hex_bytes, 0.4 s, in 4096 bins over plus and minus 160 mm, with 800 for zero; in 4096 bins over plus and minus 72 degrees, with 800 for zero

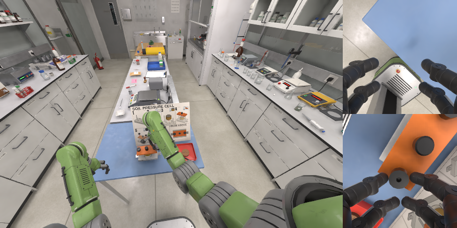R -99 672 415, 1 100 0, -67 0 74, 28, tips 19 -23 146, 18 21 147, -18 9 143, -18 -8 143. L -409 693 235, 0 100 0, 62 0 79, 57, tips 18 36 146, 18 -37 146, -18 -36 146, -18 36 146. Base. Camera 768, 0 68 73, 100 0 0

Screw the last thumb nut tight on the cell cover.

8528AC8057FE80026ECEC80083480C8007C37FE80084282A8007AE82B8008008008008008008C8800800800800800800800800800800800800800800800
